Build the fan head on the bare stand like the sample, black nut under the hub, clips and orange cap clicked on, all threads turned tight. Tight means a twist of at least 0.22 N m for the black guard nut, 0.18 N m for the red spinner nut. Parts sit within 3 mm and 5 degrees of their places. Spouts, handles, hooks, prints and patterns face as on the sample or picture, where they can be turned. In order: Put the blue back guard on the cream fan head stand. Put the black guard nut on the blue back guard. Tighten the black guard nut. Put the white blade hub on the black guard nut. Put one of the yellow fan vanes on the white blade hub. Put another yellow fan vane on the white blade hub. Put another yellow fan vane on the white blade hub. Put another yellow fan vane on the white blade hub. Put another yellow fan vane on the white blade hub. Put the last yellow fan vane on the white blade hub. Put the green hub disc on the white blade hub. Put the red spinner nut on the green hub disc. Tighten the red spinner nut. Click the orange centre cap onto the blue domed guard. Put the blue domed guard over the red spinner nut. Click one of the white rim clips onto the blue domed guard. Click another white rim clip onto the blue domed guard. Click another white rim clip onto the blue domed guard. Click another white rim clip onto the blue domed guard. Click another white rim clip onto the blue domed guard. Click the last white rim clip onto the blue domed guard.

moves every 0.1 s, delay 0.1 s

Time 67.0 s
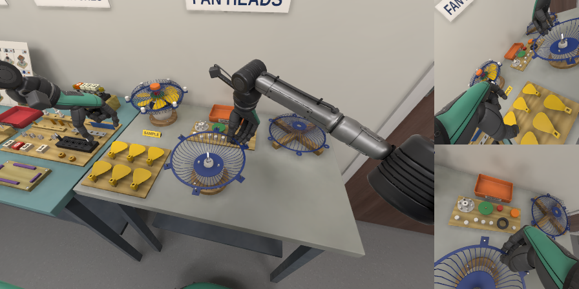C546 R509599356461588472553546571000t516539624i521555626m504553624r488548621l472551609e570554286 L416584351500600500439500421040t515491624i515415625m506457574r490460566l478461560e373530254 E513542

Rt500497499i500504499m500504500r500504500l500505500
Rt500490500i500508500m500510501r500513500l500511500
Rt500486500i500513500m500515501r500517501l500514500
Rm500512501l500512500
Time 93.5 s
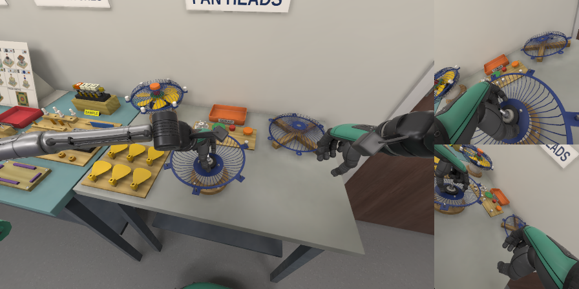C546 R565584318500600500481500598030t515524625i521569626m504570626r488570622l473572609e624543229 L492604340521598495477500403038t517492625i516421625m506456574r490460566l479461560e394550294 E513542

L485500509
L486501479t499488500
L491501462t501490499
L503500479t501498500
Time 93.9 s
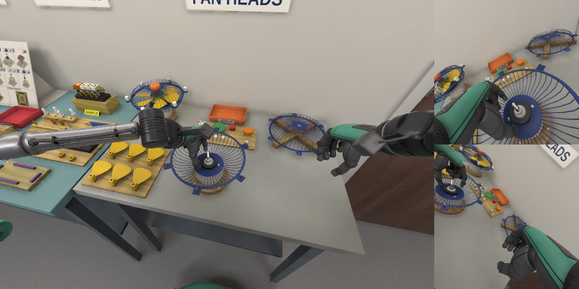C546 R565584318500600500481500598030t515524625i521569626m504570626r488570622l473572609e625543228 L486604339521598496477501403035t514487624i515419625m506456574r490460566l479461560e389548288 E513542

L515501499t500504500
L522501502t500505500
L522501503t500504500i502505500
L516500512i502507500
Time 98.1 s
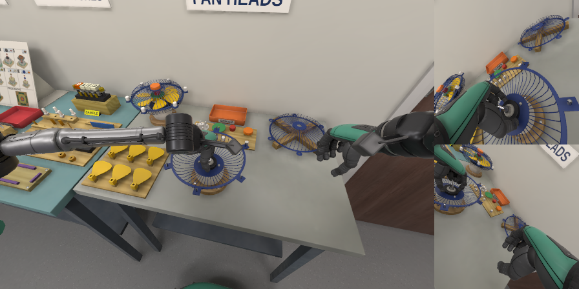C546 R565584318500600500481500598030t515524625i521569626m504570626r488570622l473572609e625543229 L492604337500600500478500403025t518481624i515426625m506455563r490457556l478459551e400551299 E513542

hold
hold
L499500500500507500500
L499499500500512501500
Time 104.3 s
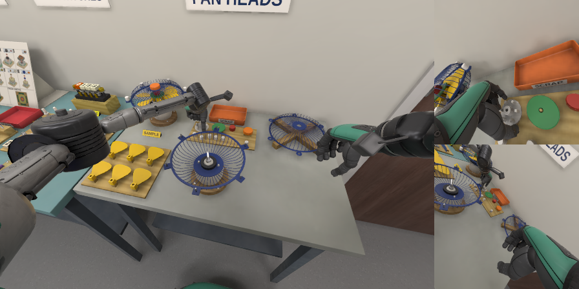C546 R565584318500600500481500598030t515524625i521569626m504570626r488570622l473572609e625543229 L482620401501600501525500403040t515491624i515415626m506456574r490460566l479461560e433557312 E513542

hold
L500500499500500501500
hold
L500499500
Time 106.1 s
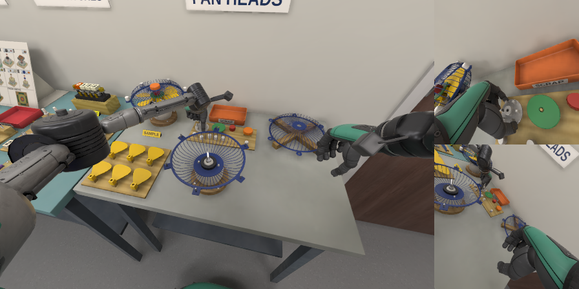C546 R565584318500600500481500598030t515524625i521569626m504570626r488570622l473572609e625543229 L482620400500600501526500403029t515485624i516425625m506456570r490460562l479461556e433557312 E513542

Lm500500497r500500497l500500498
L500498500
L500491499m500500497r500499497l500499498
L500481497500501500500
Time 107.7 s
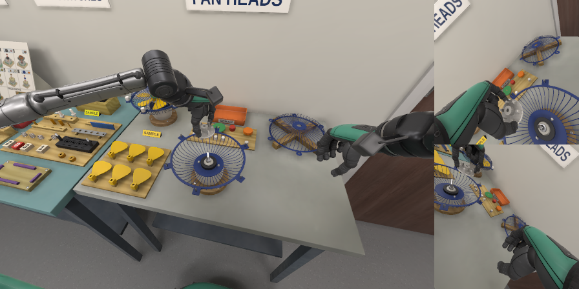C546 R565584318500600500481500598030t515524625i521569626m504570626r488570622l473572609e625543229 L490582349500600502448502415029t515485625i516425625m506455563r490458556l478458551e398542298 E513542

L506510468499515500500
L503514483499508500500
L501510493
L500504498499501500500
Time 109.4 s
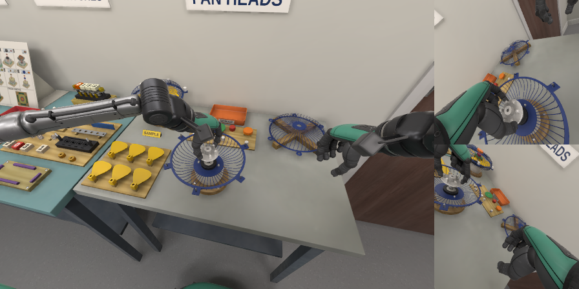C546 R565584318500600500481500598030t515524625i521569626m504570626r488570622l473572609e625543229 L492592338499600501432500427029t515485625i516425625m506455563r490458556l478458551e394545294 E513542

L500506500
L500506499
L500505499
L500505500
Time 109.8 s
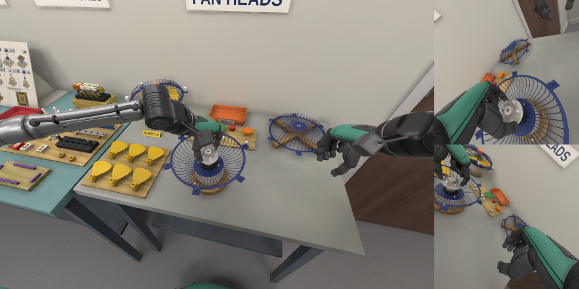C546 R565584318500600500481500598030t515524625i521569626m504570626r488570622l473572609e625543229 L492594337499600501432500427029t515485625i516425625m506455563r490458556l478458551e394546294 E513542

L500505500
L500505500
L500505500
L500505500
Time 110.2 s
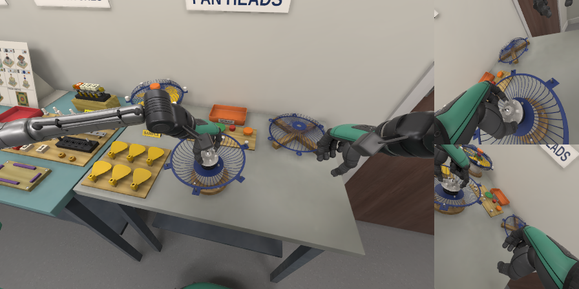C546 R565584318500600500481500598030t515524625i521569626m504570626r488570622l473572609e625543229 L492597337499600501432500427029t515485625i516425625m506455563r490458556l478458551e394547294 E513542

L500503500
hold
L500501500
hold
Lt502485498i501514498r500499500
Lt500494499i500505499
Lt500501500i500499500r500501500
Lt500501500r500501500
Lt500502500i500498500
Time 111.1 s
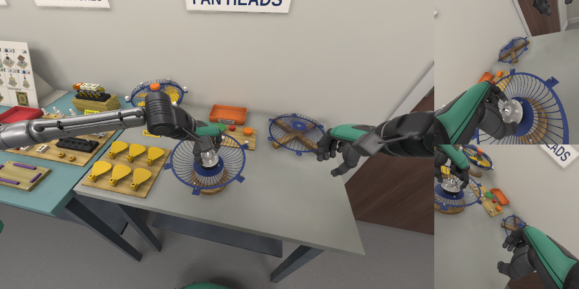C546 R565584318500600500481500598030t515524625i521569626m504570626r488570622l473572609e625543229 L492598338499600501432500427032t515487624i515424625m506455563r490458556l478458551e394547294 E513542

Lt500502500i500498500
Lt500505500i500494500m500500501r500500501l500500501
Lt500507500i500489500m500501505r500500503l500502503
Lt500505500i500492500m500500506r500501503l501503504
Lt500501500m500500506r500501507l500501504
Lm500500506r500501505l500500503
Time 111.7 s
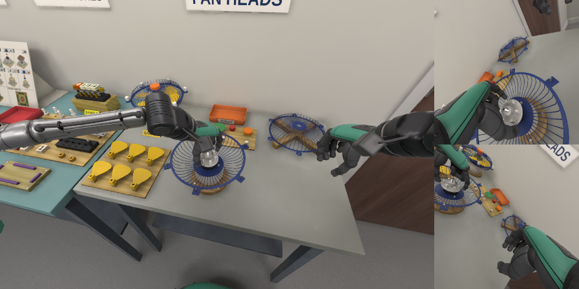C546 R565584318500600500481500598030t515524625i521569626m504570626r488570622l473572609e625543229 L492598338499600501432500427043t515493624i515414625m506456567r490459559l478460553e394547294 E513542

Li500501500r500500504l500500502
Lm500500503r500500502l500500502
Lr500500502
Ll501500502
L500499500t500499500i500502500l501501502
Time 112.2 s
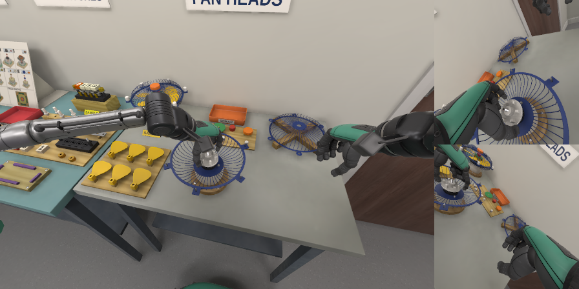C546 R565584318500600500481500598030t515524625i521569626m504570626r488570622l473572609e625543229 L492598338499600501432500427042t515493624i515414625m506456574r490460565l478460558e394547294 E513542

L500491500t500493500i500508500e499494501
L499481500500499500500t500489500i500512500e500490502
L490473502500492500500t500489500i500512500
L477470505500484500500t500491500i500512500
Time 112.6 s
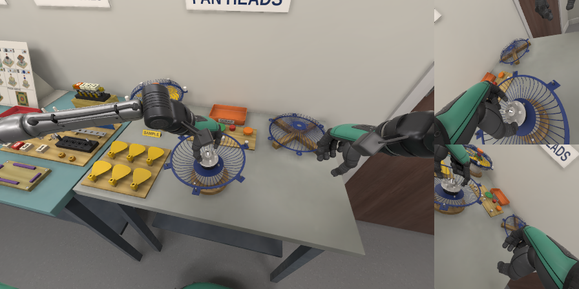C546 R565584318500600500481500598030t515524625i521569626m504570626r488570622l473572609e624543229 L490591338500600501436501423027t515483625i515425625m506456574r490460566l479461559e393544294 E513542

L461478509500475501500t500491500i500505500
L450492512500467501500t500492500i500505500
L445503513501463501500t500498499i500505499
L444508514500462501500t500499500i500502500
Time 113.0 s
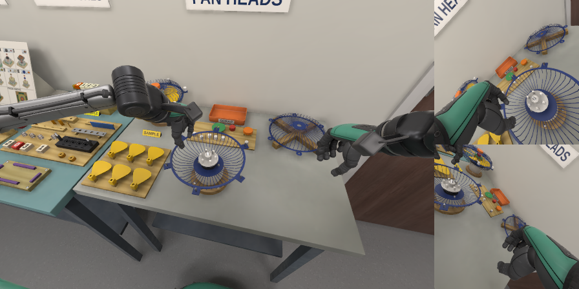C546 R565584318500600500481500598030t515524625i521569626m504570626r488570622l473572609e625543229 L474585342499600501469501405015t515474625i515432626m506456574r490460566l479461559e387541288 E513542

L444512514500462502500t500498500i500502500
L445514514500462502500t501491498i501507498m500500499r500500499l500499499
L446516514500463502500t500499500i500501500m500500501r500500501l500500501
L445518514499463502500t499501500m500500501r500500501l500500501
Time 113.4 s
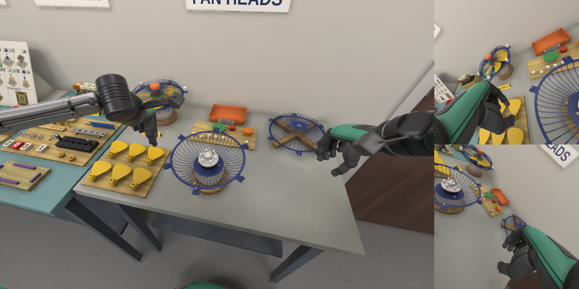C546 R565584318500600500481500598030t515524625i521569626m504570626r488570622l473572609e625543229 L447591349498600500532500405007t516469623i516438624m506456574r490460565l479461559e382540280 E513542

L445520513499463501500t499503501i499496501e500501499
L446521513500463501500e501502501
L447522514500464502500e503503505
L448523513499465502500
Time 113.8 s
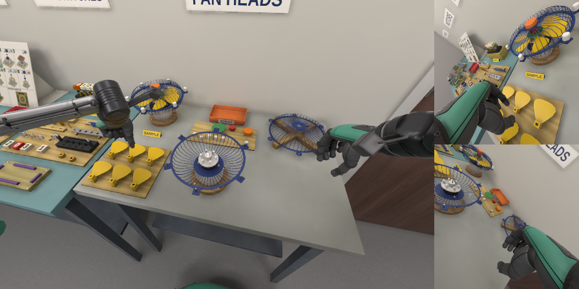C546 R565584318500600500481500598030t515524625i521569626m504570626r488570622l473572609e625543229 L426599354498600498572500431012t515472624i515434625m506456575r490460566l479461560e382541280 E513542

L452522512499468501500
L458521510499472501500
L470518507499480501500
L481514504500487501500
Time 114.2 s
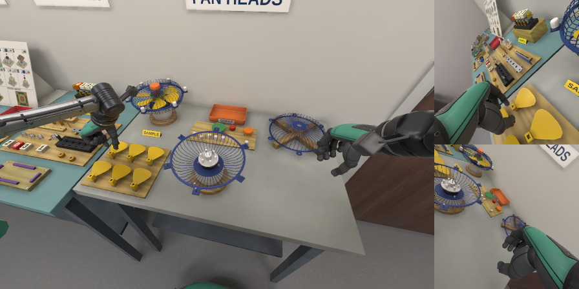C546 R565584318500600500481500598030t515524625i521569626m504570626r488570622l473572609e625543229 L407608359499600495595499470012t515472624i515434625m506456575r490460566l479461560e384543283 E513542

L492507502
L498502500
L500500500500500500500
hold
hold
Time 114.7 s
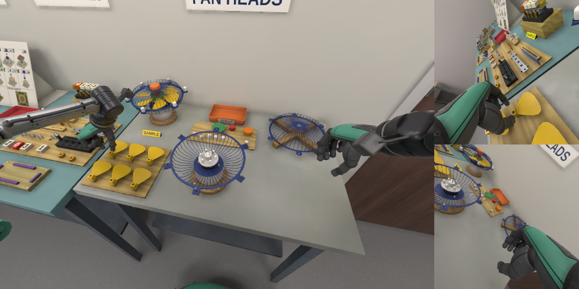C546 R565584318500600500481500598030t515524625i521569626m504570626r488570622l473572609e625543229 L403611360499600495597500477012t515472624i515434625m506456575r490460566l479461560e386545285 E513542

L501507500
L501514501
L501514501
L500511500
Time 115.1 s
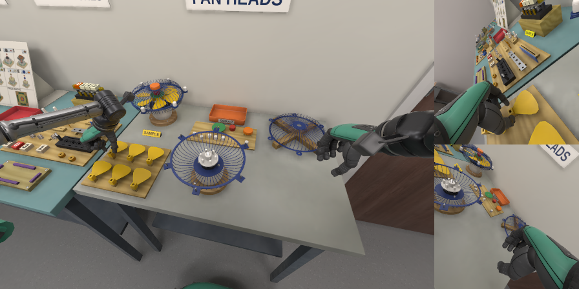C546 R565584318500600500481500598030t515524625i521569626m504570626r488570622l473572609e625543229 L404615360499600495597500477012t515472624i515434625m506456575r490460566l479461560e386546285 E513542

L500506499
L500502499
hold
hold
Lt500496500i500502500
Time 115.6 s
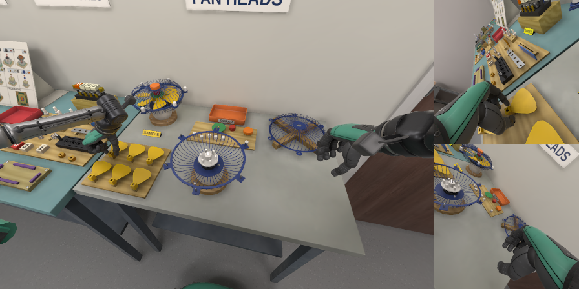C546 R565584318500600500481500598030t515524625i521569626m504570626r488570622l473572609e625543229 L404618360499600495597500477012t515472624i515434625m506456575r490460566l479461560e387547286 E513542

Lt500494500i500505500
hold
Lt500495500i500505500
Lt500496500i501505500
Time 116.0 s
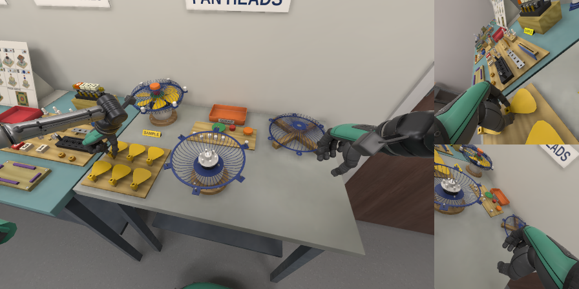C546 R565584318500600500481500598030t515524625i521569626m504570626r488570622l473572609e625543229 L404617360499600495597500477005t515467624i515438625m506456575r490460566l479461560e387547286 E513542

Lt500496500i500503500
Lt501495498i501506498m500500499r500500499l500500499
Lt501489496i502512496m500500497r500500497l501500497
Lt502483493i503517493
Lm500500497r500500497l501499497
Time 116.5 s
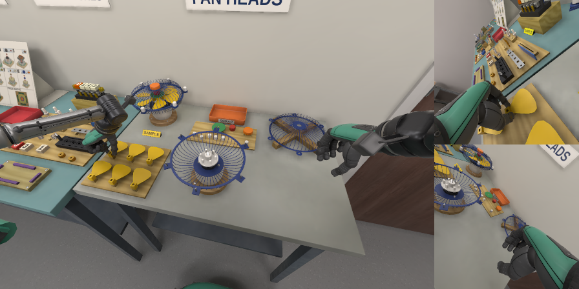C546 R565584318500600500481500598030t515524625i521569626m504570626r488570622l473572609e625543229 L403617360499600495597500477002t515465624i516441626m506456573r490460565l479461559e387547286 E513542

Li503517493m500500497r500500497l501500497
Li503517494m500500497l500500498
Lm500500497r500500497l500500498
L500498500
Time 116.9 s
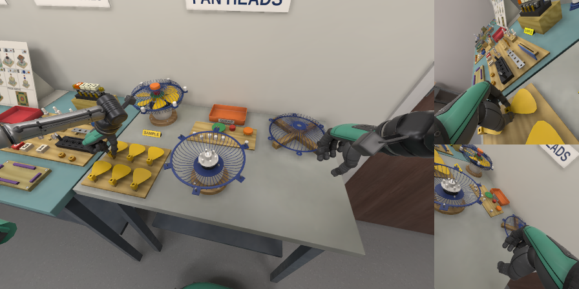C546 R565584318500600500481500598030t515524625i521569626m504570626r488570622l473572609e625543229 L403617360499600495597500477001t515464624i516441625m506456570r491460561l479461555e387547286 E513542

L500492500t501484495m500500497r500500497l500499498
L501484500
L506476498500502500500m500500497r499499498l500499498
L513471496500506500500
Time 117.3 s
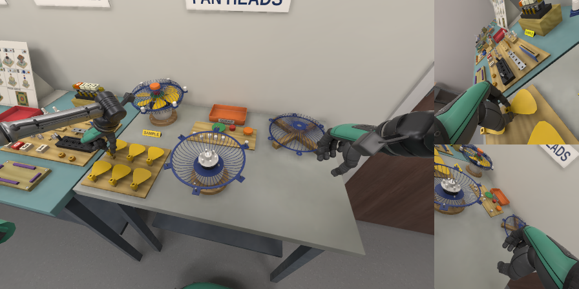C546 R565584318500600500481500598030t515524625i521569626m504570626r488570622l473572609e625543229 L404614360499600495597500477001t515464624i516441625m506456566r491460558l479460553e386546285 E513542

L526466493501513500500t502483494m500500497r500499499l500499499
L538465490501518500500
L546468488500522500500t503483494m500499498r500499499l500499499
L550472487500524499500e501492503
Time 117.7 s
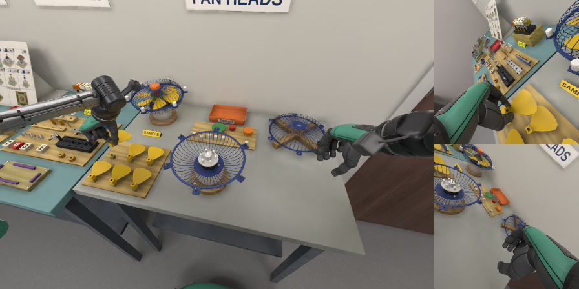C546 R565584318500600500481500598030t515524625i521569626m504570626r488570622l473572609e625543229 L417598356498600497590501457001t515465624i516441625m507455563r490459557l478459551e384542283 E513542

L553476487501525499500
L554479487501526499500r499499499
L554482486500526499500
L555483486500526499500
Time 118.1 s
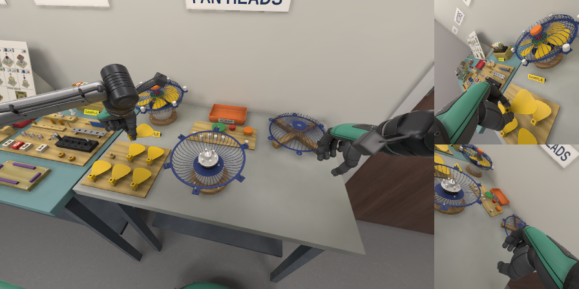C546 R565583318500600500481500598030t515524625i521569626m504570626r488570622l473572609e625543229 L437589351497600499571501429002t515465624i516441625m506455562r490458556l478458551e385540285 E513542

L556485486500527499500
L556488486500527498500e515499517
L556491486500527498500
L556494486500527498500
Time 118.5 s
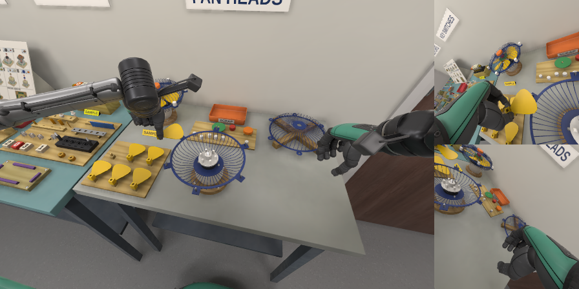C546 R565583318500600500481500598030t515524625i521569626m504570626r488570622l473572609e625543229 L461583345498600500537501407002t515465624i516441625m506455562r489458556l478458551e391541292 E513542

L557499485500527498500
L556503486500527498500
L549511488500524499500e520507515
L540519490500519499500e516508511
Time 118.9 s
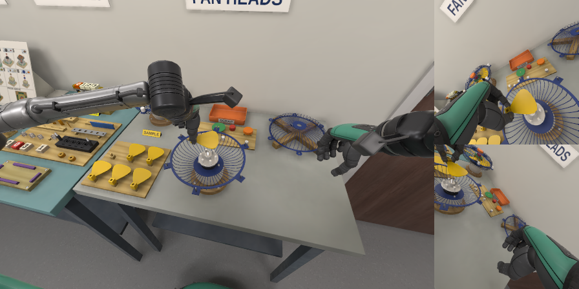C546 R565584318500600500481500598030t515524625i521569626m504570626r488570622l473572609e625543229 L486582338500600501497501400002t515465624i516441625m506455562r489458556l478458551e401543301 E513542

L525521494500512499500e510507506
L511519497500505499500e503508501
L502511500
L500503500500500499500
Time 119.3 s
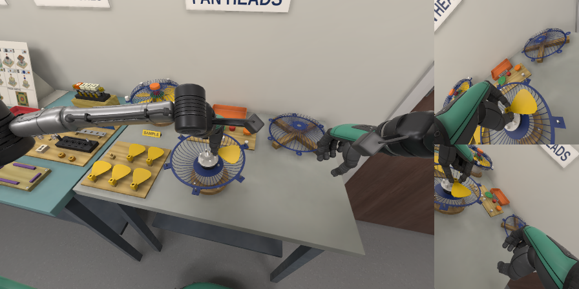C546 R565584318500600500481500598030t515524625i521569626m504570626r488570622l473572609e624543229 L498590335500600501477501403002t515465624i516441625m506455562r489458556l478458551e406546304 E513542

L499500500
hold
hold
hold
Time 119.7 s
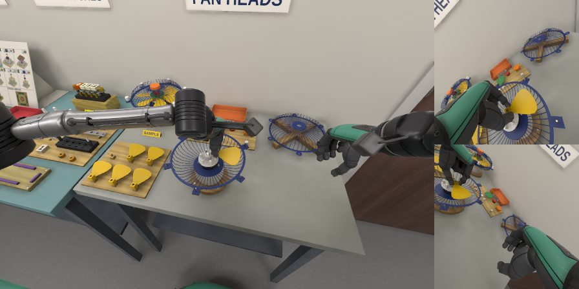C546 R565584318500600500481500598030t515524625i521569626m504570626r488570622l473572609e625543229 L498591335501600501477501403002t515465624i516441625m506455562r489458556l478458551e406547304 E513542

L499501500501499499500
L499503500503498498500
L499505499504498498500
L499506499
L500506499
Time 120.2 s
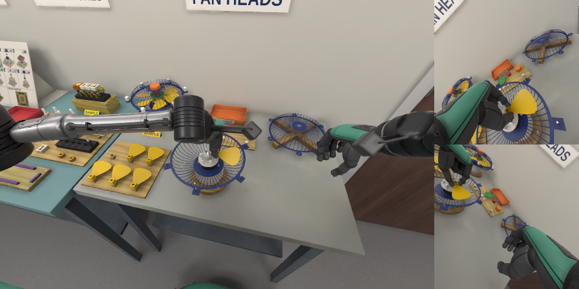C546 R565584318500600500481500598030t515524625i521569626m504570626r488570622l473572609e625543229 L498592336503600505479505402002t515465624i516441625m506455562r489458556l478458551e405548303 E513542

L500505500
L500505500
L500505500
L500505500
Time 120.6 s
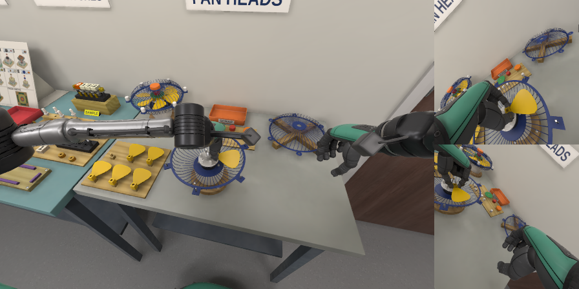C546 R565584318500600500481500598030t515524625i521569626m504570626r488570622l473572609e625543229 L498595335503600505479505402002t515465624i516441625m506455562r489458556l478458551e405549303 E513542

L499505500
L499504500
hold
hold
